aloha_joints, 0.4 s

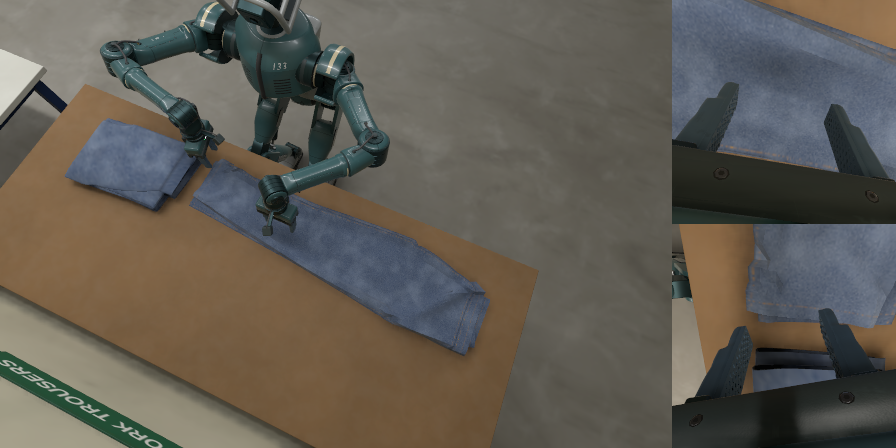R joints 107 29 -92 104 -75 88 -31, 421 -65 115, 3 7 -100, 96 27 5, 57. L joints 106 44 -96 86 -83 92 41, 535 248 115, 10 0 -99, -1 -100 0, 73. Torso joints 249. Base. Camera 796 548 1181, -29 -13 -95, -41 91 0
[1.848, 0.770, -1.674, 1.496, -1.450, 1.600, 0.711, 0.67, 1.862, 0.515, -1.606, 1.820, -1.307, 1.536, -0.538, 0.52, 0.249, 0.000, 0.000, 0.000]

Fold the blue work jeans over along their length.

[1.837, 0.646, -1.661, 1.463, -1.429, 1.615, 0.803, 0.64, 1.850, 0.511, -1.590, 1.846, -1.342, 1.573, -0.824, 0.52, 0.249, 0.000, 0.000, 0.000]
